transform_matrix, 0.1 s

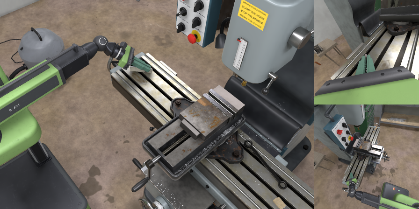R 155 781 917, 63 57 -53, 67 -74 0, 5. Camera 995 102 2047, -45 40 -80, 65 76 1
matrix: 0.392 0.674 0.626 0.155 0.356 -0.739 0.572 0.781 0.848 -0.001 -0.530 0.917; gripper: 0.005

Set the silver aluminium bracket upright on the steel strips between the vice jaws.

matrix: 0.389 0.674 0.628 0.155 0.353 -0.739 0.573 0.781 0.851 -0.001 -0.526 0.944; gripper: 0.000
